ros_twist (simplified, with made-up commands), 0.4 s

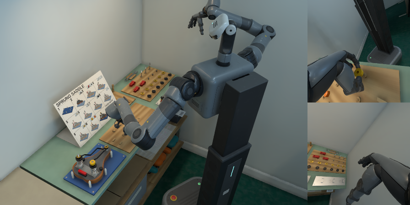R 550 -253 501, 0 0 -100, 100 0 0, 96, tips 17 -13 122, 29 106 123, 6 107 125, -18 107 121. L 325 348 48, 0 1 -100, 29 96 0, 10, tips 16 -27 108, 25 -63 109, 6 -44 64, -13 -42 57. Base. Camera -789 953 1287, 65 -44 -62, -54 -84 3

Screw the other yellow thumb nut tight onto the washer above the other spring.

right_twist: {linear: {x: 0.000, y: 0.000, z: 0.000}, angular: {x: 0.00, y: 0.00, z: 0.00}}
right_gripper: {position: 0.096}
right_thumb: {thumb_x: 0.000, thumb_y: 0.000, thumb_z: 0.000}
right_index: {index_x: 0.000, index_y: 0.000, index_z: 0.000}
right_middle: {middle_x: 0.000, middle_y: 0.000, middle_z: 0.000}
right_ring: {ring_x: 0.000, ring_y: 0.000, ring_z: 0.000}
left_twist: {linear: {x: -0.023, y: 0.105, z: 0.037}, angular: {x: 0.00, y: 0.00, z: 1.04}}
left_gripper: {position: 0.000}
left_thumb: {thumb_x: 0.000, thumb_y: 0.000, thumb_z: 0.000}
left_index: {index_x: 0.000, index_y: 0.000, index_z: 0.000}
left_middle: {middle_x: 0.000, middle_y: 0.000, middle_z: 0.000}
left_ring: {ring_x: 0.000, ring_y: 0.000, ring_z: 0.000}
cmd_vel: {linear: {x: 0.000, y: 0.000}, angular: {z: 0.000}}
